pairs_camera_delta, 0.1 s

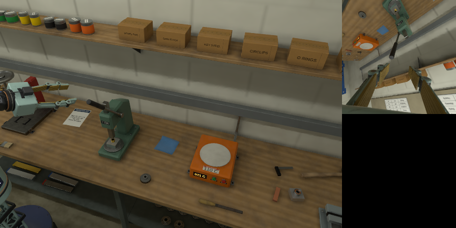R -492 -94 1238, 65 -16 74, -53 -80 29, 75. Base. Camera 2274, 0 -76 -64

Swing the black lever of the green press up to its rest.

position x=+13 y=+10 z=+2 rotation rx=-4.5 ry=-3.5 rz=-7.5 | base forward=+0 left=+0 turn_left=+0.0
